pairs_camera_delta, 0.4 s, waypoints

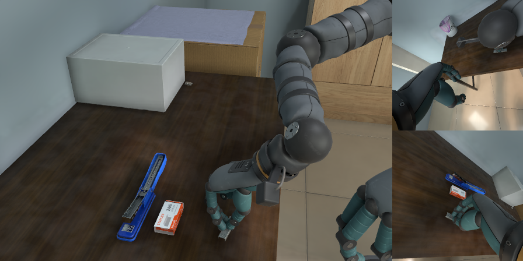R 53 158 646, 0 84 54, -88 -26 41, 0, tips 15 41 123, 23 52 125, 6 55 125, -10 42 56, -22 41 51. L 209 132 430, 1 84 54, 98 -11 17, 41, tips 14 -19 124, 24 -75 125, 6 -75 125, -10 -40 66, -22 -39 60. Camera 1277, -1 -84 -54

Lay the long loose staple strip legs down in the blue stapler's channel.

R: position x=-77 y=-47 z=-3 rotation rx=-1.6 ry=-9.9 rz=+6.2 thumb thumb_x=+2 thumb_y=+10 thumb_z=-4 index index_x=-1 index_y=-3 index_z=-1 middle middle_x=+0 middle_y=-5 middle_z=-3 ring ring_x=+0 ring_y=+0 ring_z=+0 little little_x=+1 little_y=-1 little_z=+1 | L: position x=+0 y=+0 z=+0 grip=+1 thumb thumb_x=+0 thumb_y=+0 thumb_z=+0 index index_x=+0 index_y=+0 index_z=+0 middle middle_x=+0 middle_y=+1 middle_z=+0 ring ring_x=+0 ring_y=+0 ring_z=+0 little little_x=+0 little_y=+0 little_z=+0
